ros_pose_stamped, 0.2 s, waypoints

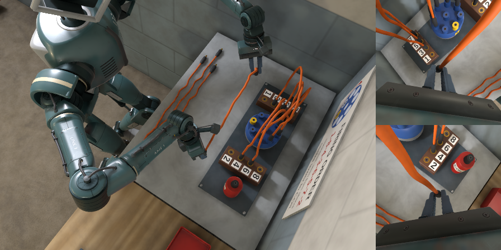R 478 -225 137, 37 -2 -93, 46 -86 20, 14. L 608 115 186, 29 -28 -92, -94 -27 -22, 14. Base. Camera 481 -600 1139, -6 42 -90, 98 21 3
right_pose: {position: {x: 0.4777, y: -0.2247, z: 0.1367}, orientation: {x: 0.948, y: 0.254, z: 0.182, w: 0.058}}
right_gripper: {position: 0.0144}
left_pose: {position: {x: 0.6084, y: 0.1153, z: 0.1860}, orientation: {x: 0.771, y: -0.603, z: 0.205, w: 0.018}}
left_gripper: {position: 0.0144}
base: {forward: 0.0000, left: 0.0000, turn_left: 0.000}

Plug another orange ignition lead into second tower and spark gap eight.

right_pose: {position: {x: 0.5074, y: -0.2066, z: 0.1427}, orientation: {x: 0.953, y: 0.151, z: 0.264, w: 0.006}}
right_gripper: {position: 0.0002}
left_pose: {position: {x: 0.5992, y: 0.0806, z: 0.1943}, orientation: {x: 0.820, y: -0.506, z: 0.249, w: 0.099}}
left_gripper: {position: 0.0002}
base: {forward: 0.0002, left: 0.0001, turn_left: 0.000}
